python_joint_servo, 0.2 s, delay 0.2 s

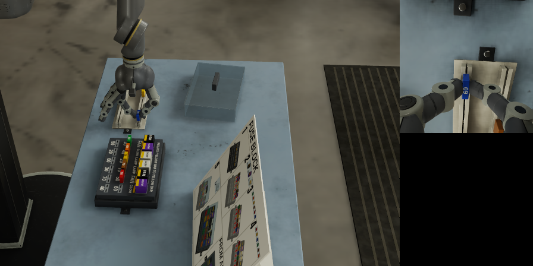R joints -10 64 -31 120 83 32 81, 441 -140 896, 0 0 -100, -100 8 0, 2, tips 0 -15 175, 30 104 172, 0 11 177, -30 108 170. Torso joints 995. Camera 574 -1607 2027, 3 77 -64, 100 -4 0
arm.servo_j([-0.176, 1.113, -0.540, 2.102, 1.449, 0.554, 1.408])
arm.gripper.move(0.002)
arm.move_thumb(0.000, -0.015, 0.175)
arm.move_index(0.030, 0.104, 0.172)
arm.move_middle(0.000, 0.011, 0.177)
arm.move_ring(-0.030, 0.108, 0.170)
torso.move(0.995)

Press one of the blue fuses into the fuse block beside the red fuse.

arm.servo_j([-0.218, 0.994, -0.614, 2.166, 1.284, 0.589, 1.511])
arm.gripper.move(0.000)
arm.move_thumb(0.000, 0.007, 0.164)
arm.move_index(0.030, 0.097, 0.175)
arm.move_middle(0.000, -0.023, 0.158)
arm.move_ring(-0.030, 0.099, 0.175)
